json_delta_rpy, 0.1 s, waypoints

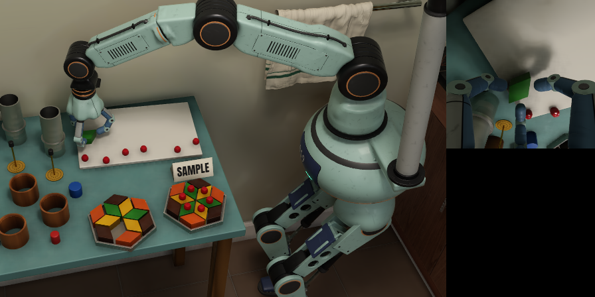R 629 -156 30, 1 0 -100, -59 80 0, 46, tips 0 -31 133, 27 15 132, -27 15 132. Base. Camera 638 1125 1248, -21 -68 -70, -97 22 8

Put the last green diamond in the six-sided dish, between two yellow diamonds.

{"arm": {"position": {"x": 0.0, "y": 0.0, "z": -0.2}, "rotation": {"roll": -0.1, "pitch": 0.3, "yaw": -0.7}, "grip": 0.26, "thumb": {"thumb_x": 0.0, "thumb_y": 4.7, "thumb_z": 0.0}, "index": {"index_x": -4.0, "index_y": -2.0, "index_z": 0.0}, "middle": {"middle_x": 4.0, "middle_y": -2.0, "middle_z": 0.0}}, "base": {"forward": -0.5, "left": -0.5, "turn_left": 0.0}}
